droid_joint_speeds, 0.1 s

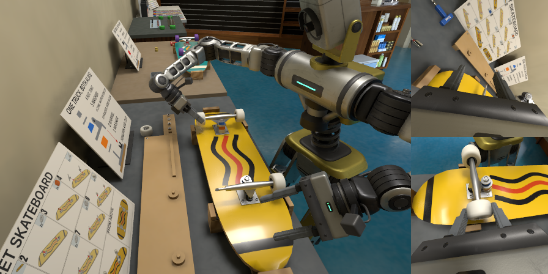R joints 92 69 -105 93 128 -103 -145, 311 -316 126, -61 38 -69, 29 92 25, 52. L joints 103 96 -106 132 -93 29 -125, 431 264 224, 71 -50 -50, 0 -70 71, 64. Torso joints 407. Base. Camera 704 509 645, -38 -74 -56, -89 46 -1

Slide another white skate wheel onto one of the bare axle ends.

[0.00, -0.01, 0.00, -0.02, 0.00, 0.00, -0.01, 0.37, 0.00, -0.02, 0.00, -0.01, -0.02, 0.00, 0.02, 0.41, 0.000, 0.000, 0.000, 0.00]
